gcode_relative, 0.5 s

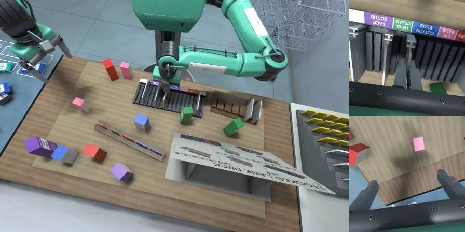R 515 -365 253, -1 0 -100, 92 -38 -1, 110. L 474 15 91, 0 0 -100, 17 99 0, 3. Base. Camera 876 19 728, -39 5 -92, -3 100 7

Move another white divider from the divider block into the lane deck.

T2 G91 G1 X-0.8 Y-0.3 Z-12.1 A0.0 B0.0 C0.0 S0.1
